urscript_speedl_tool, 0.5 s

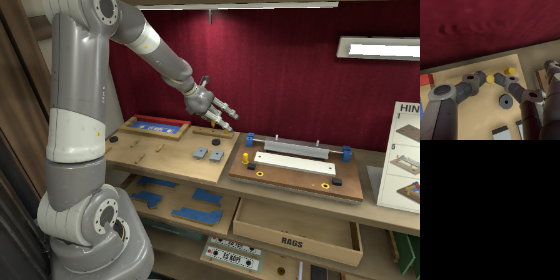R -13 492 921, 39 84 37, 79 -11 -60, 10, tips 0 -19 176, 30 100 174, 0 15 178, -30 99 174. Camera 582, -3 54 84, 100 5 0

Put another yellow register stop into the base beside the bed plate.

speedl(in_tool([-0.036, 0.152, -0.065, 0.17, -0.04, -0.22]), a=5)
rq_move(255)
set_thumb([0.000, 0.000, 0.000])
set_index([0.000, 0.000, 0.000])
set_middle([0.000, 0.000, 0.000])
set_ring([0.000, -0.004, 0.002])
